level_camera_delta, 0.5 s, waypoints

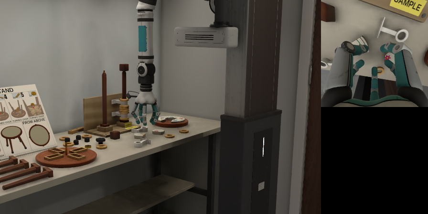R -66 437 2062, 0 100 0, 98 0 21, 58, tips 0 -37 147, 35 -11 147, 21 30 146, -22 30 146, -35 -11 146. Camera 1260, 0 17 98, 100 -1 0

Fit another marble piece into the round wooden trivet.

R468524462499499501501t500500500i500500500m501500500r500500500l500500500
